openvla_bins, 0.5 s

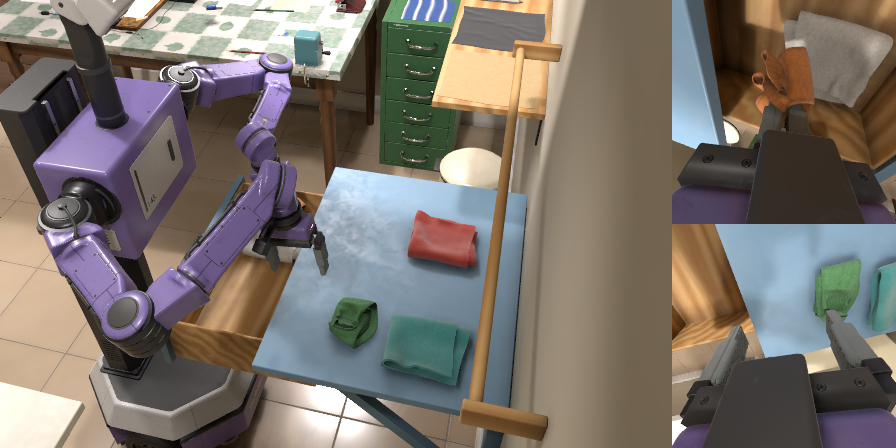R -74 81 1292, 17 73 66, 95 6 -31, 94. L -126 -55 1638, 30 65 70, -93 3 37, 10. Base. Camera 1865, -3 -72 -70

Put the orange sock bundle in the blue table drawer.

128 128 128 128 128 128 255 127 142 142 128 129 126 22 128 128 128
